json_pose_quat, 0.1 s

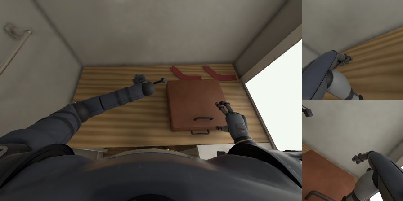R 290 -320 1078, 59 1 -81, 81 3 59, 96, tips 15 -12 123, 24 106 124, 7 106 125, -10 40 66, -22 39 60. L 542 55 967, 19 5 -98, -90 -40 -19, 96, tips 15 12 123, 21 -105 124, 4 -106 126, -13 -107 122, -27 -101 104. Base. Head 0 63. Camera 113 0 1588, 45 0 -89, 0 -100 0
{"right": {"position": [0.290, -0.320, 1.078], "rotation": [0.219, 0.661, 0.683, 0.221], "gripper": 0.096, "thumb": [0.015, -0.012, 0.123], "index": [0.024, 0.106, 0.124], "middle": [0.007, 0.106, 0.125], "ring": [-0.010, 0.040, 0.066], "little": [-0.022, 0.039, 0.060]}, "left": {"position": [0.542, 0.055, 0.967], "rotation": [0.072, -0.834, 0.543, -0.064], "gripper": 0.096, "thumb": [0.015, 0.012, 0.123], "index": [0.021, -0.105, 0.124], "middle": [0.004, -0.106, 0.126], "ring": [-0.013, -0.107, 0.122], "little": [-0.027, -0.101, 0.104]}, "base": [0.000, 0.000, 0.000], "head": [-0.001, 1.099]}

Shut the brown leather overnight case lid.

{"done": true}
